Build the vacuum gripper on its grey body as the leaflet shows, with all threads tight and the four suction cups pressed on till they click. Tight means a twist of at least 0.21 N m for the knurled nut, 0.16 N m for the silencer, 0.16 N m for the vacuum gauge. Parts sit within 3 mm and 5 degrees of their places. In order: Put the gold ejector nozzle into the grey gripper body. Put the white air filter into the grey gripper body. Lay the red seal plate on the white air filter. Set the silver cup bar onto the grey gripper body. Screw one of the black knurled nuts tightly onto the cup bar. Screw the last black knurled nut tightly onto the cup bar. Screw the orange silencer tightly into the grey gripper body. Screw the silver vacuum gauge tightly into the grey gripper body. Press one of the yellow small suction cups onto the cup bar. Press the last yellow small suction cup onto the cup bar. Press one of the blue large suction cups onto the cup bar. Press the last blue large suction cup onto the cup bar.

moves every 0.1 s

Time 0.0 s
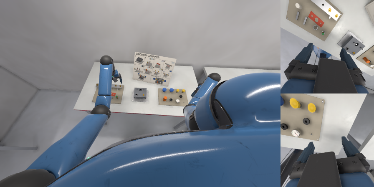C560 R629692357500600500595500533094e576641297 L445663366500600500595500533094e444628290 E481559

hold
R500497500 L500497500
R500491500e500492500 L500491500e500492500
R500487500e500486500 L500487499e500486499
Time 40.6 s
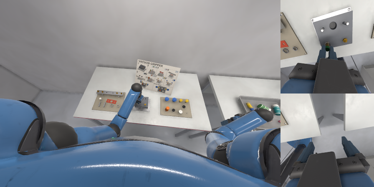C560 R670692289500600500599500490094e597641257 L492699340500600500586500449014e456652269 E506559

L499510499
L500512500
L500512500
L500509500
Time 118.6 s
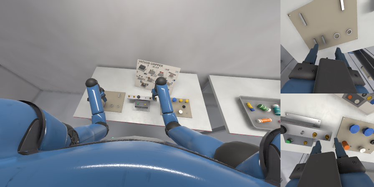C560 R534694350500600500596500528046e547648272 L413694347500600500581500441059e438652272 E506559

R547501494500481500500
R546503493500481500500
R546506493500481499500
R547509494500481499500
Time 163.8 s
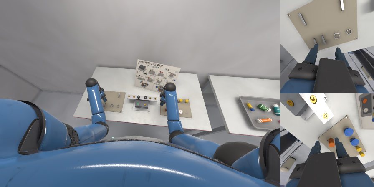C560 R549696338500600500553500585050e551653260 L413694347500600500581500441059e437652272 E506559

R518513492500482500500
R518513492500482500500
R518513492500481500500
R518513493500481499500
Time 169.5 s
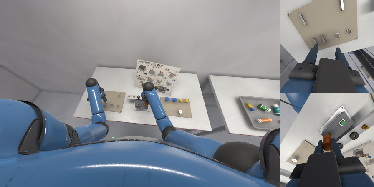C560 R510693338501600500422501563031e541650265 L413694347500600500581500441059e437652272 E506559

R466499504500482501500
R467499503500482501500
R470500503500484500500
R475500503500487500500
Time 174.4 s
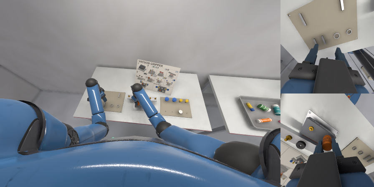C560 R492700341500600500424500435031e532646272 L413694347500600500581500441059e437652272 E506559

hold
R501502499500500500510
R500502499500500500508
hold
hold
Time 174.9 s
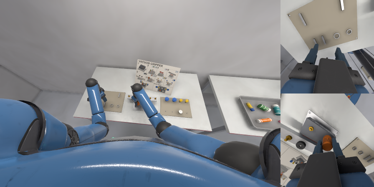C560 R492700340500600500424500435040e532646271 L413694347500600500581500441059e437652272 E506559

hold
hold
R501499500500488500500
R501499500500466500500
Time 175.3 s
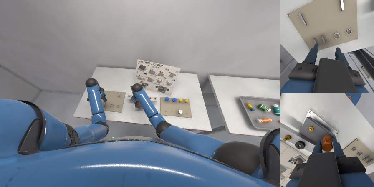C560 R492700340500600500429500430039e533647271 L413694347500600500581500441059e438652272 E506559

R500500500500451500500
R500500500500445500500
R500499500500444500500
R500499500500445500500
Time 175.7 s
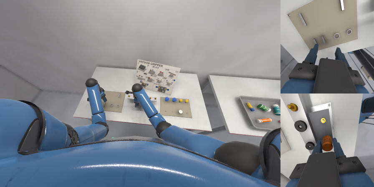C560 R492700340500600500500500400039e533647271 L413694347500600500581500441059e437652272 E506559

R500500499500445500500
R500500499500445500500
R500500500500445500500
R500500500499445500500
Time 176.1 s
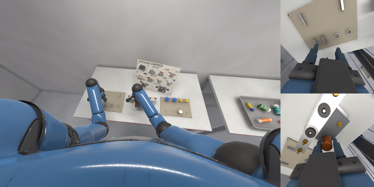C560 R492700340500600500574500433039e533647271 L413694347500600500581500441059e437652272 E506559

R500499500499445500500
R500499500500446500500
R500500500500446500500
R500500500500445500500
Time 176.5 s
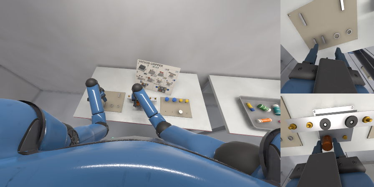C560 R492700340500600500600500510039e532646271 L413694347500600500581500441059e437652272 E506559

R500499500500445500500
R500500500500445500500
R500500500500445500500
R500500500500445500500
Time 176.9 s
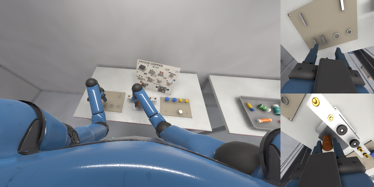C560 R492700340500600500559500580039e532646271 L413694347500600500581500441059e437652272 E506559

R500499500500445500500
R500500500500445500500
R500500500500445500500
R500500500500445500500
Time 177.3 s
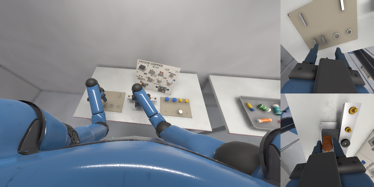C560 R492700340500600500480500598039e532646271 L413694347500600500581500441059e437652272 E506559

R500499500500445500500
R500499500500445500500
R500499500500445500500
R500500500500445500500
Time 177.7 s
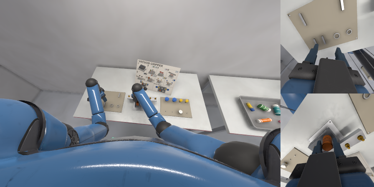C560 R492700341500600500414500551039e532646272 L413694347500600500581500441059e437652272 E506559

R500500500500445501500
R500500500500445501500
R500500500500458500500
R500500499500480500500
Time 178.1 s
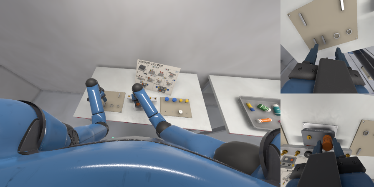C560 R492700341500600500402500482039e532646272 L413694347500600500581500441059e437652272 E506559

hold
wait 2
R500499500500500500462
hold
hold
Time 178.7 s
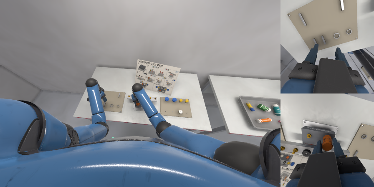C560 R492700341500600500404500472039e532646272 L413694347500600500581500441059e437652272 E506559

hold
R500500500
hold
R500500500500513500500
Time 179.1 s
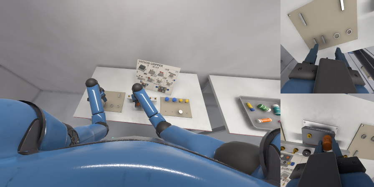C560 R492700341500600500404500473031e532646272 L413694347500600500581500441059e437652272 E506559

R500500500500535500500
R500500500500550500500
R500500500500554500500
R500500500500555499500
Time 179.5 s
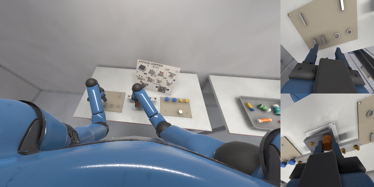C560 R492700341500600500407500537031e532646271 L413694347500600500581500441059e437652272 E506559

R500500500500555499500
R500500500500555500500
R500500500500555500500
R500500500500555500500
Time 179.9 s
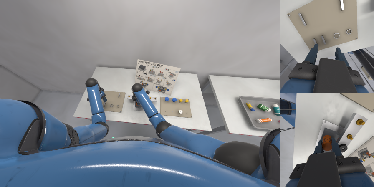C560 R492700341500600500465500594031e532647271 L413694347500600500581500441059e437652272 E506559

R500500500500555500500
R500500500500555500500
R500500500500555500500
R500500500500555500500
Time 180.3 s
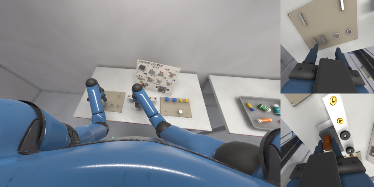C560 R492700341500600500547500589031e532647271 L413694347500600500581500441059e437652272 E506559

R500500500500555500500
R500500500500555500500
R500500500500555500500
R500500501500556500500
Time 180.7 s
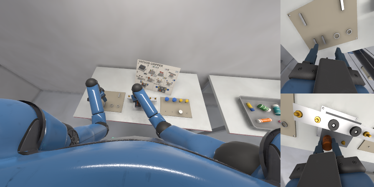C560 R492700340500600500597500525031e532646271 L413694347500600500581500441059e437652272 E506559

R500500501500556500500
R500500501500555500500
R500500501500555500500
R500500500500555500500
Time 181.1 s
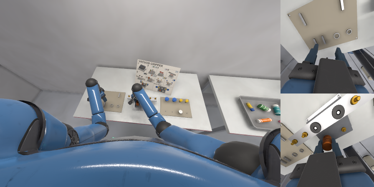C560 R492700341500600500583500444031e532646272 L413694347500600500581500441059e438652272 E506559

R500500500500555500500
R500500500500555500500
R500500500500555500500
R500500500500555500500
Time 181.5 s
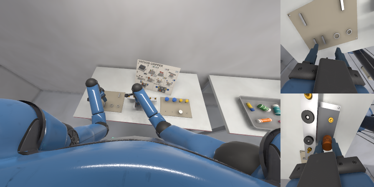C560 R492700340500600500525500403031e532646272 L413694347500600500581500441059e437652272 E506559

R501500500500555500500
R501500500500556500500
R500500500500555500500
R500500500500542500500
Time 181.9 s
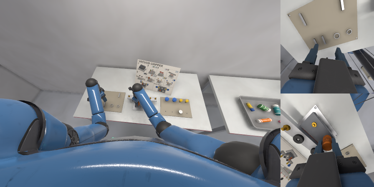C560 R492700341500600500436500423031e533646272 L413694347500600500581500441059e438652272 E506559

R500500500500520500500
hold
hold
R500500500500500500510
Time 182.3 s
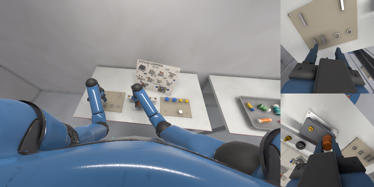C560 R492700341500600500423500436031e532646272 L413694347500600500581500441059e437652272 E506559

R500500500500500500508
hold
hold
R500500500500497500500
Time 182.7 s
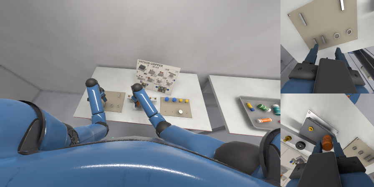C560 R492700341500600500424500435039e532646272 L413694347500600500581500441059e437652272 E506559

R500500500500479500500
R500499500500459500500
R500499499500450500500
R500500499500448500500
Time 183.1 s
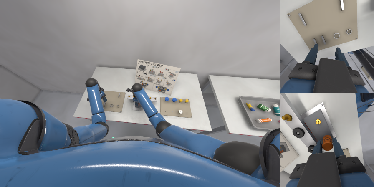C560 R492700341500600500465500406039e532646272 L413694347500600500581500441059e437652272 E506559

R501500500500449500500
R501500500500449501500
R500500500500449501500
R500500500500449500500
